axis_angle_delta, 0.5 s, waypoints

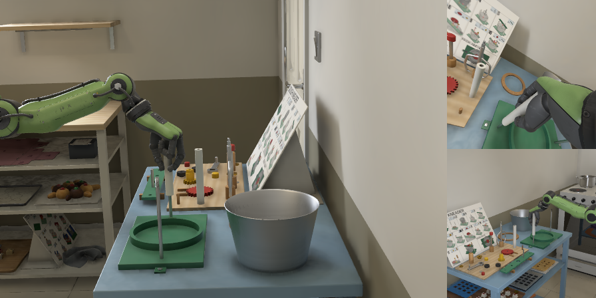R 648 -299 151, 0 0 -100, 92 -38 0, 10, tips 14 32 124, 24 59 125, 6 54 124, -10 43 56. Base. Camera 545 -1849 571, 15 96 -24, 99 -16 -3

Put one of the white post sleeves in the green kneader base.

position: 0.0 0.2 -1.7; rotation: 0.01 -0.04 1.00 0.5; gripper: 0.0; thumb: 0.4 0.9 -0.2; index: -0.2 -0.8 -0.3; middle: 0.0 -0.1 -0.1; ring: 0.0 -0.1 0.1
base: 0.0 0.0 0.0
